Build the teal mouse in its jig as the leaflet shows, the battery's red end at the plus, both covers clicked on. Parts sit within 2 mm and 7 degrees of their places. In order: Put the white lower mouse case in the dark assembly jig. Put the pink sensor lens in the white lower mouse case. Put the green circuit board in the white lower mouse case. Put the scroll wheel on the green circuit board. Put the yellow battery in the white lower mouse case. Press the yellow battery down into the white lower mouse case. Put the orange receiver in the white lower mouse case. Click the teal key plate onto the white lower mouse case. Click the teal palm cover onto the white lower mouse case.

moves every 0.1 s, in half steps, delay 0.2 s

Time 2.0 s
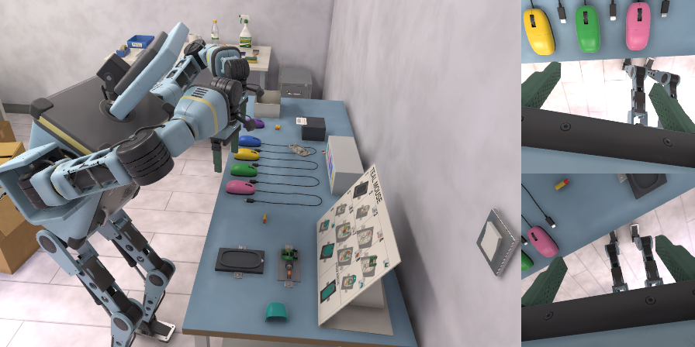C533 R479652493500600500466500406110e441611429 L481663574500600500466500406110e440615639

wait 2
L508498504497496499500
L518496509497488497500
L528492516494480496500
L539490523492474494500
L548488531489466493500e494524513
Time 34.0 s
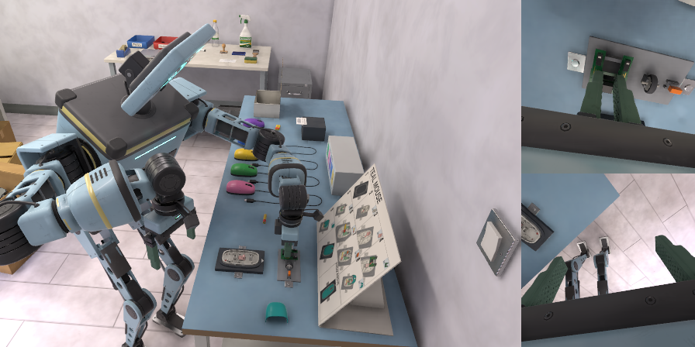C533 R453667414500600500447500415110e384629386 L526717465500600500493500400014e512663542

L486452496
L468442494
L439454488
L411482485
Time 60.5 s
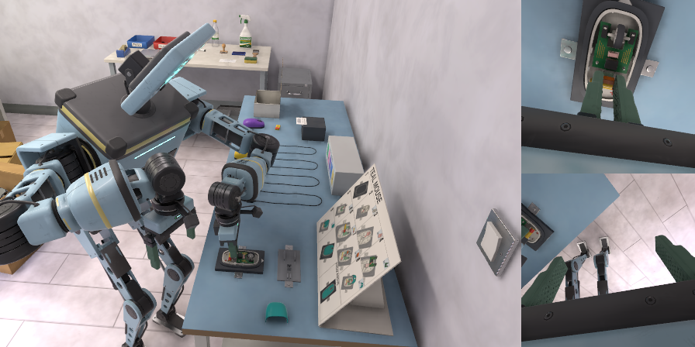C533 R453667414500600500447500415110e384629386 L485713460512599499494499400014e507664533

hold
L503506501
L503500501
L503494501501500502500
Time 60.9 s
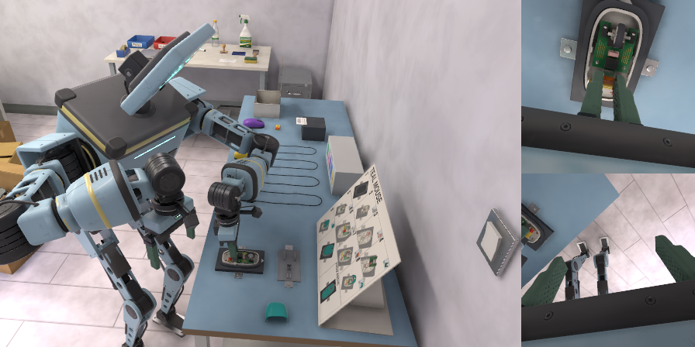C533 R453667414500600500447500415110e384629386 L485713460512599499494499400014e507664533

L502490499
L500498500
L500508500
L500514500e501500502
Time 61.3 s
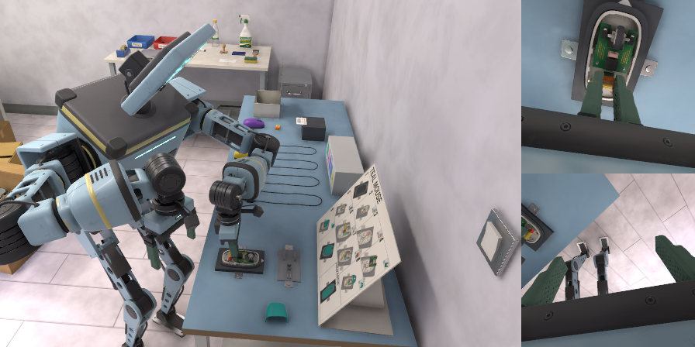C533 R453667414500600500447500415110e384629386 L485712460511599499494499400014e507664533

L500512500
hold
hold
hold
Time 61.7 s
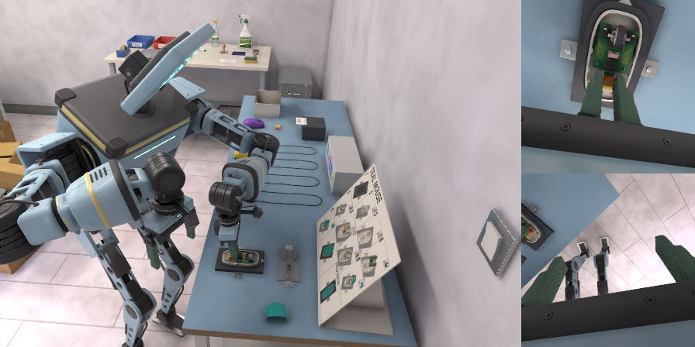C533 R453667414500600500447500415110e384629386 L485713460511599499494499400014e507663533

L500504500
L500500500499500504500
L498494501501500508500
L498490501501500515500
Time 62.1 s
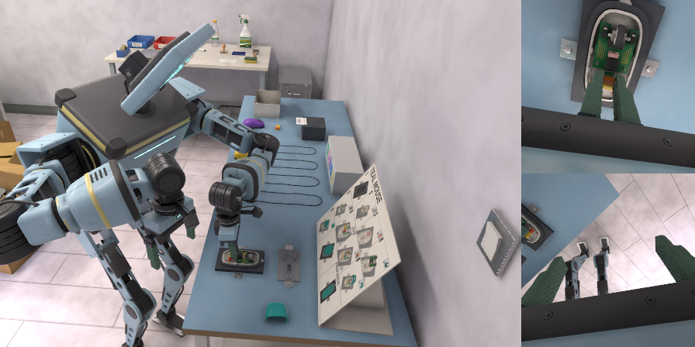C533 R453667414500600500447500415110e384629386 L485713460511599499494499400014e507663533

L497490499501500515500
L498496501501500510500
L498502501
L498510501501500502500
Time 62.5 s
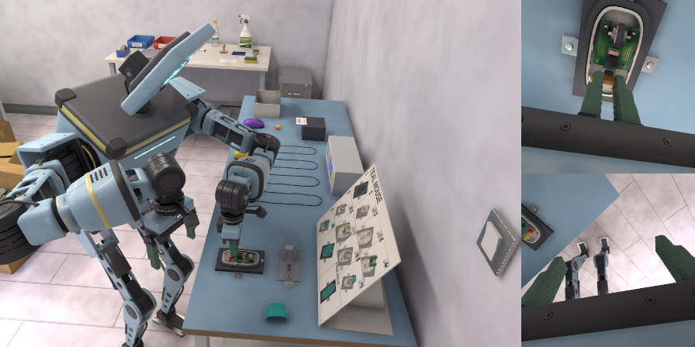C533 R453667414500600500447500415110e384629386 L485711460502600499494499400014e507664534

L500514500
L500512500
L500506500
L500502500
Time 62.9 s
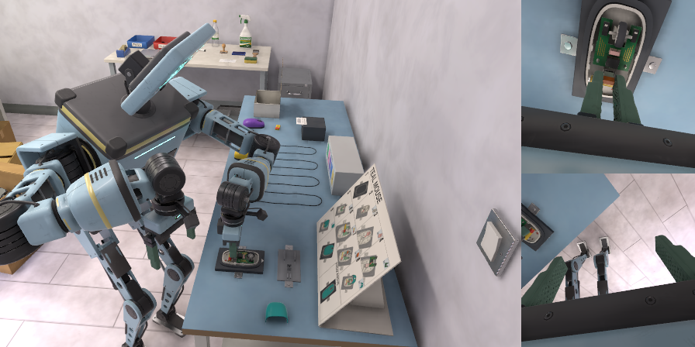C533 R453667414500600500447500415110e384629386 L484713460500600500494500400014e507665534

hold
hold
L502500499499500504500
L502500499501500508500
L503502501500500513500
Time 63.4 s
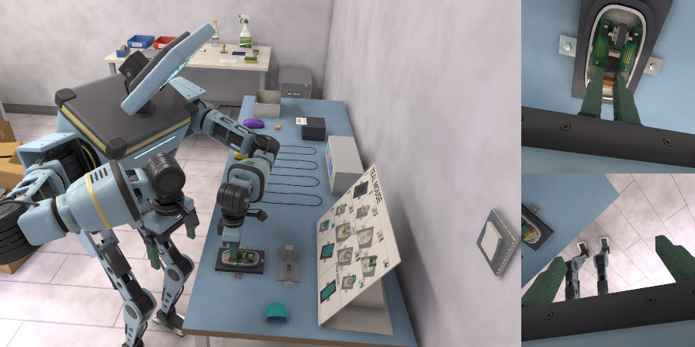C533 R453667414500600500447500415110e384629386 L484714460500600500493500400014e507665534

L503502501499500515500
L503502501499500511500
L500504500500500506500
hold
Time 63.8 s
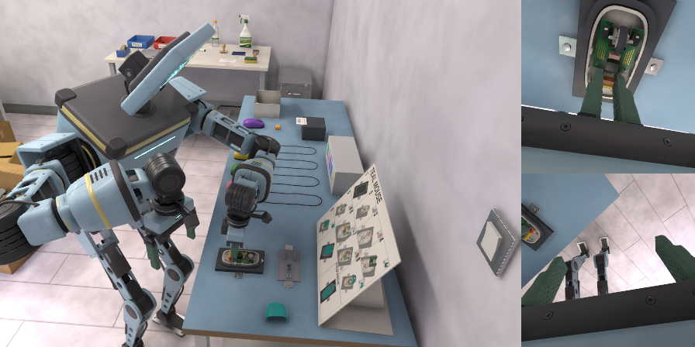C533 R453667414500600500447500415110e384629386 L485714460491600499494499400014e508667536

hold
hold
L500500500500500500508
hold
hold
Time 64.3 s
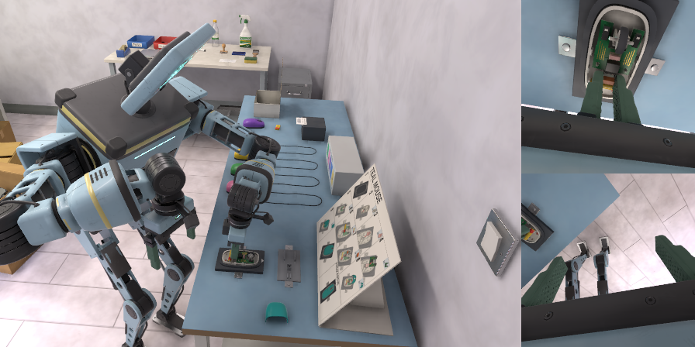C533 R453667414500600500447500415110e384629386 L485714460489599499494499400014e508668536

hold
L500494500
L500482500
L503464503500500494538
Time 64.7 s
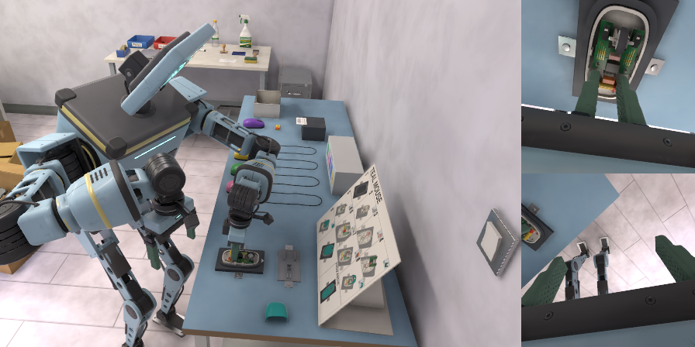C533 R453667414500600500447500415110e384629386 L485714460489599499494499400022e508668536

L508444510500500487500
L509442514501500485540e511458501
L508456512502500487536
L504474507
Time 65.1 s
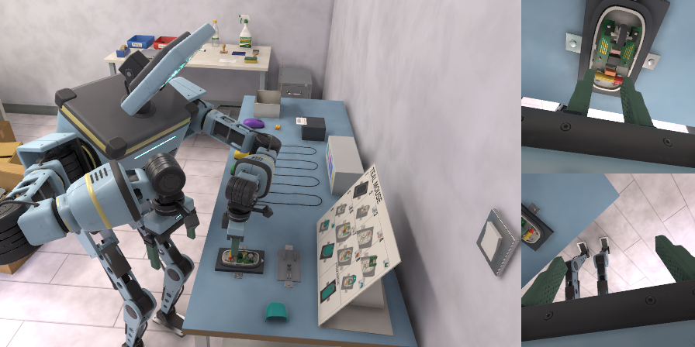C533 R453667414500600500447500415110e384629386 L486707461493600499494499400040e509664536

L503488501499500498500
hold
L500502500
hold
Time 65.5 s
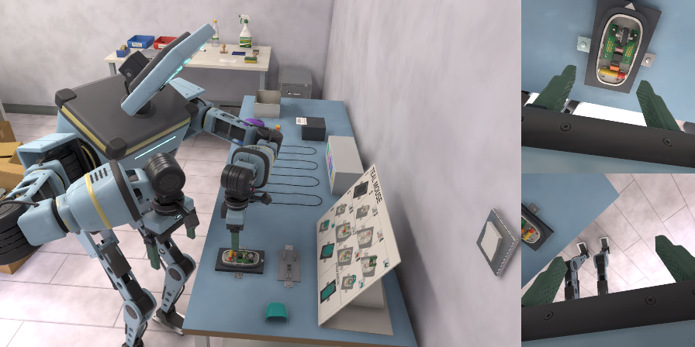C533 R453667414500600500447500415110e384629386 L487700463500600500494500400076e510659536

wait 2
B498502499
B494506496
B489511492
B485516488
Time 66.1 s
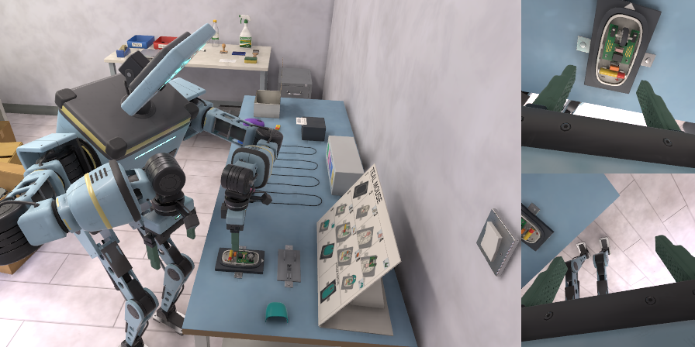C533 R453667414500600500447500415110e384629386 L487701463500600500493500400076e510659536

B481521486
B478524483
B475528481
B472531478
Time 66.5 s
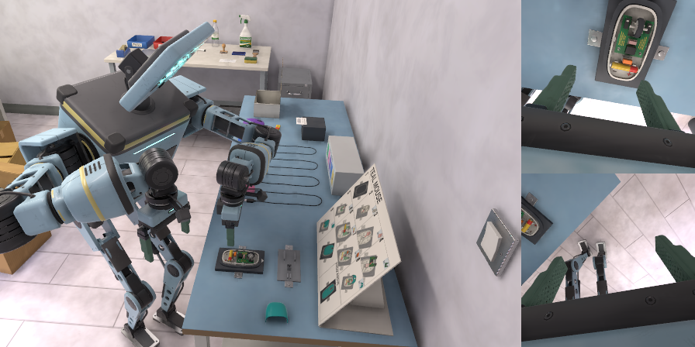C533 R447667421500600500444500417110e378629395 L483701468500600500490500400076e508659541

B469533477
B467535475
B466538474
B465539473
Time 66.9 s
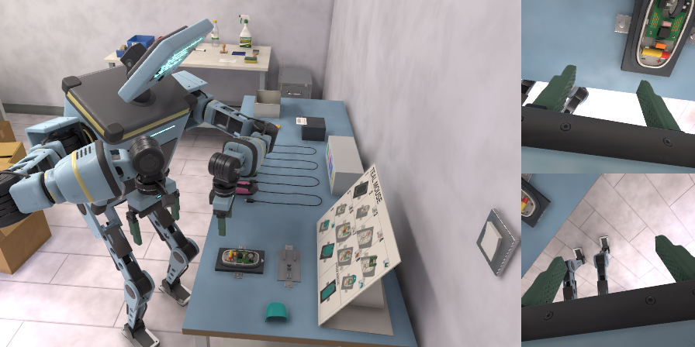C533 R438667434500600500439500421110e366629413 L476701480500600500484500401076e506659551

B465539473
B465539473
B466538474
B467536475
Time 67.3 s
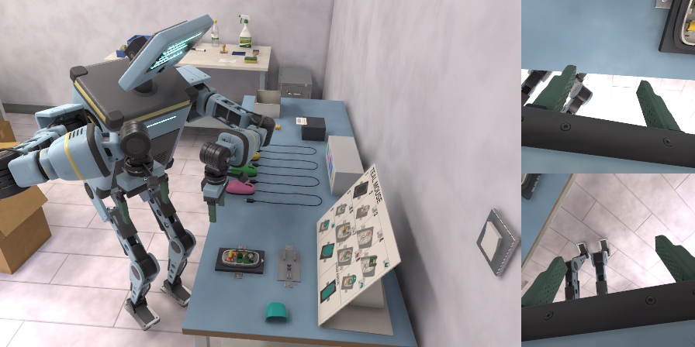C533 R426667453500600500433500426110e354629437 L468701495500600500476500403076e503659563

B469534476
B471532477
B474529479
B477525482
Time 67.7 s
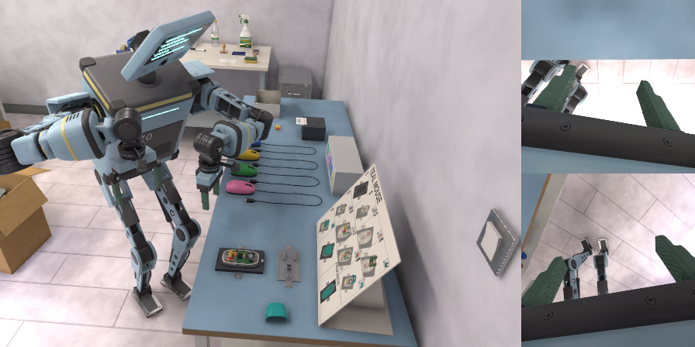C533 R417667472500600500427500431110e343629461 L462701511500600500469500405076e502659576

B480521485
B483518488
B487513491
B492508494
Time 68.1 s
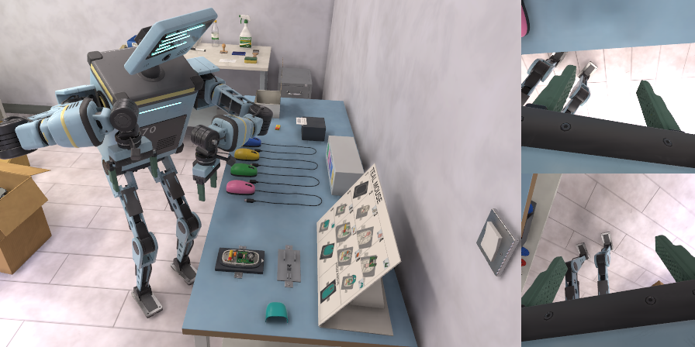C533 R411667485500600500424500436110e337629479 L458701521500600500464499407076e502659584

B497504497
hold
hold
hold
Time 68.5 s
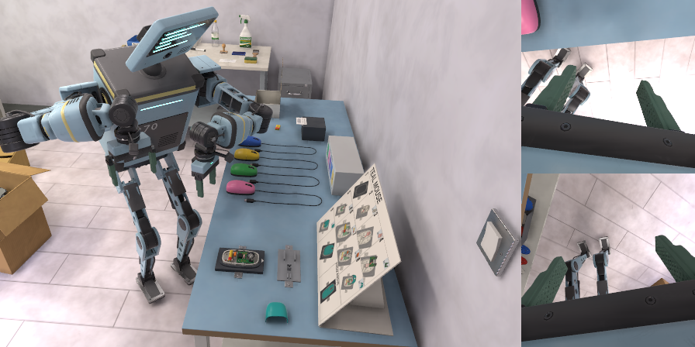C533 R409667490500600500422500437110e335629485 L457700526500600500462499408076e502659587

hold
hold
hold
L509498508
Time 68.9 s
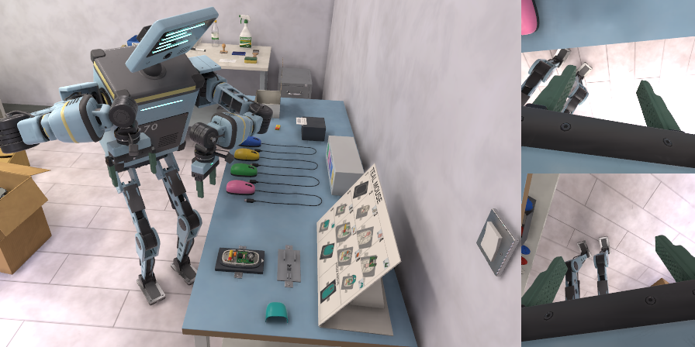C533 R409667490500600500422500437110e335629485 L457701525500600500462500408076e502659587

L521496520500502500500
L542494537500504500500
L559492550500504500500e553482558
L571490563500504500500e559470571
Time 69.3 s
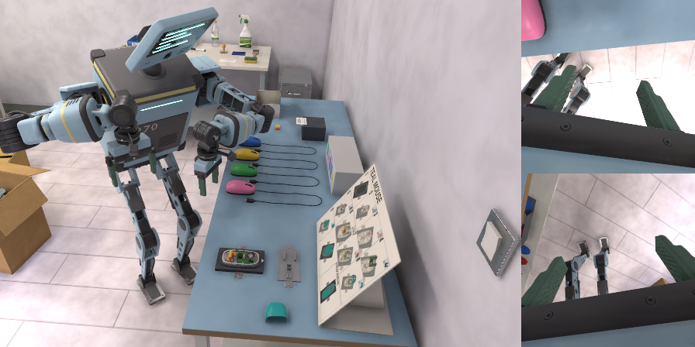C533 R409667490500600500422500437110e335629485 L460700528500600500461499408076e504659589

L577488569500506500500e558478582
L578490571501506502500e551490586
L578490571501506502500
L580488571500506500500
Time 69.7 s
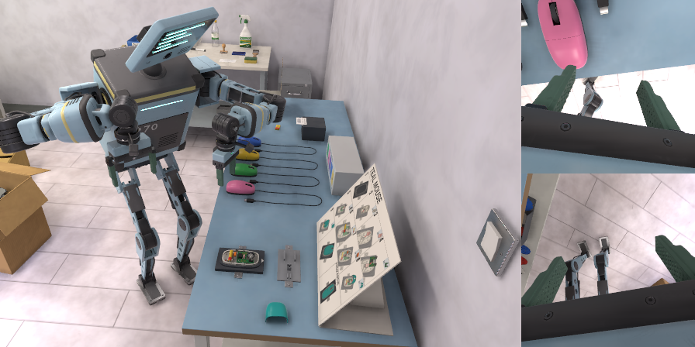C533 R409667490500600500422500437110e335629485 L473698540500600499458499409076e516655604

L578488571502506499500
L578488571502506499500
L578488571502506499500
L580490571500506500500e513486592
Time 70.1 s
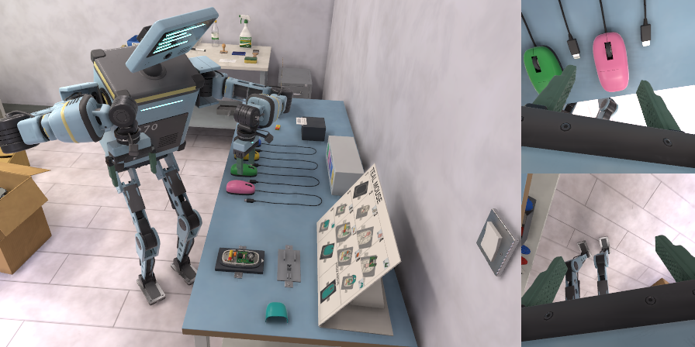C533 R409667490500600500422500437110e335629485 L492696557499600499453499412076e524654624

L578490571501506502500
L578488571500506500500
L578488571502506499500
L580488571502506499500
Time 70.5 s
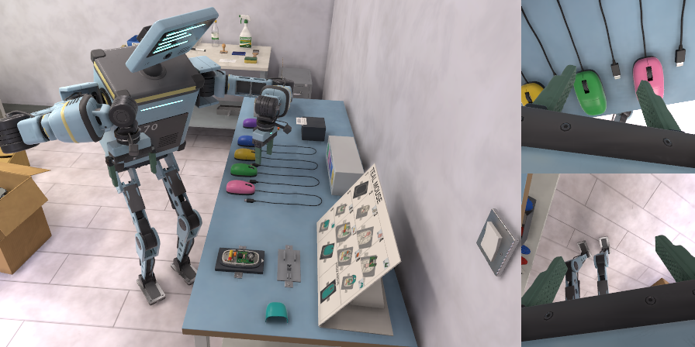C533 R409667490500600500422500437110e335629485 L509693572499600499449499414076e527652645

L578490571500506500500
L578490571500504500500
L579490573500504500500
L580490571500506500500e485484556
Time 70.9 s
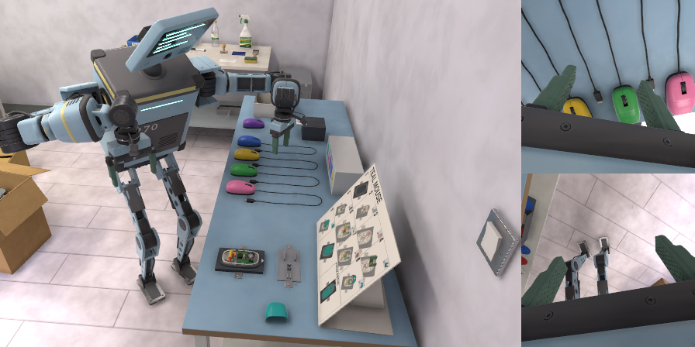C533 R409667490500600500422500437110e335629485 L524691585499600500445499416076e526650662

L578490571
L578492571500504500500
L579496573
L579498573501502497500
